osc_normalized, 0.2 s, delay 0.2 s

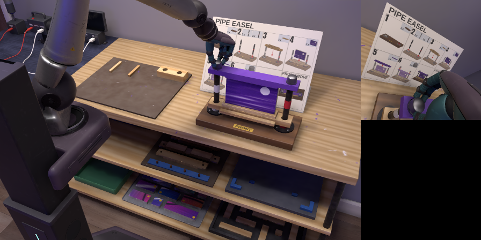R 506 -297 236, 0 0 -100, 90 -43 0, 20, tips 11 27 124, 25 62 126, 6 63 126, -10 41 57, -21 40 52. Base. Camera -499 -653 847, 69 35 -63, 42 -91 -4

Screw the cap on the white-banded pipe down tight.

[0.001, -0.005, 0.000, 0.000, -0.001, -0.072, 0.89, 0.008, 0.001, -0.001, 0.000, 0.000, 0.000, -0.001, -0.004, -0.006, -0.003, 0.006, -0.006, 0.000, 0.000, 0.000, 0.000, 0.000, 0.000]
